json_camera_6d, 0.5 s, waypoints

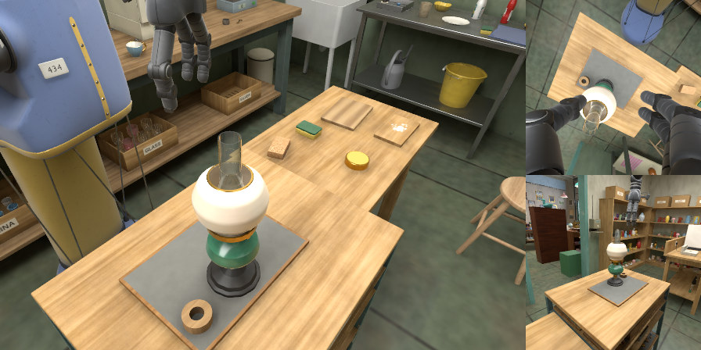R -138 -158 612, -4 76 65, 22 -63 75, 89, tips 0 -57 176, 15 55 178, -15 55 178. Camera 746, 4 -76 -65
{"arm": {"position": [-0.138, -0.158, 0.612], "rotation": [-0.975, -0.170, 0.142, 0.218, -0.629, 0.746], "gripper": 0.089, "thumb": [0.000, -0.057, 0.176], "index": [0.015, 0.055, 0.178], "middle": [-0.015, 0.055, 0.178]}}

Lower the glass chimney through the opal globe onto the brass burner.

{"done": true}
